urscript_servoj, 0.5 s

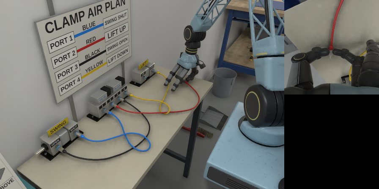R joints 55 31 16 120 -7 30 -101, 489 -346 16, 4 7 -100, 39 92 8, 7, tips 0 -18 158, 30 110 168, 0 12 160, -30 110 168. Torso joints 473. Camera 90 716 726, 44 -68 -58, -84 -54 0
servoj([0.9540, 0.5466, 0.2827, 2.0979, -0.1295, 0.5303, -1.7707])
rq_move(244)
set_thumb([0.000, -0.018, 0.158])
set_index([0.030, 0.110, 0.168])
set_middle([0.000, 0.012, 0.160])
set_ring([-0.030, 0.110, 0.168])
set_torso([0.473])

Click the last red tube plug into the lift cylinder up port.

servoj([0.9525, 0.4642, 0.3747, 2.0673, -0.1033, 0.6747, -1.8440])
rq_move(255)
set_thumb([0.000, -0.007, 0.152])
set_index([0.030, 0.103, 0.171])
set_middle([0.000, -0.006, 0.150])
set_ring([-0.030, 0.104, 0.171])
